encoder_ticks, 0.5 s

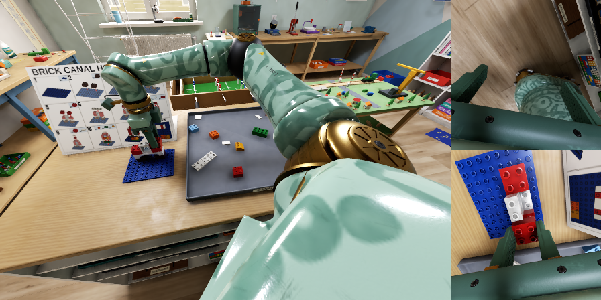R joints 119 45 -106 91 -111 101 -30, 575 -260 887, 0 0 -100, 68 -73 0, 30. L joints 30 44 -40 121 87 -123 93, 396 240 666, 0 0 -100, 0 -100 0, 110. Torso joints 195. Base. Head -58 46. Camera 175 -68 1228, 37 -59 -72, -85 -53 0
3403,2556,841,3086,780,3194,1711,30,2388,2551,1598,3430,3033,644,3103,110,195,0,0,2048,1388,2572

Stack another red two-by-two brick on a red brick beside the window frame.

3400,2549,842,3075,781,3192,1708,19,2388,2551,1598,3430,3033,644,3103,110,195,0,0,2048,1389,2572
